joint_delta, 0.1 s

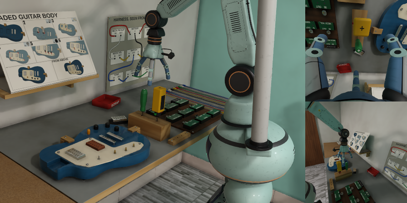R joints 18 4 119 3 50 -59, 361 -114 205, 1 1 -100, 78 62 1, 142, tips 0 -82 147, 71 41 146, -71 41 147. Torso joints 290. Base. Camera 53 1299 626, 19 -92 -34, -97 -23 7

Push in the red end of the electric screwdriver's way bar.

R573492520504493415500t500501500i500500500m500500500 B500500500
